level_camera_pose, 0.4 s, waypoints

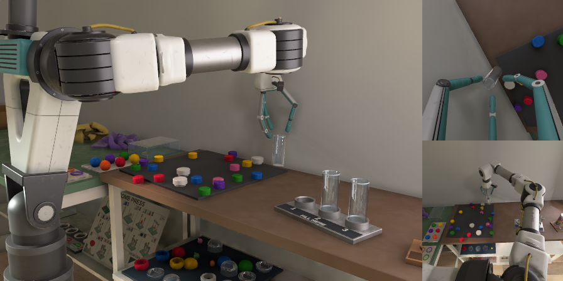R 204 260 1358, 20 95 24, -96 15 22, 55, tips 0 -34 199, 29 17 199, -29 17 199. Base. Camera 388, 0 21 98, 100 0 0
R551565589520595524404515522055t500500500i500500500m500500500 B500500500

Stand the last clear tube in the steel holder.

R552574591521595524404515522055t500501500i499499500m501499500
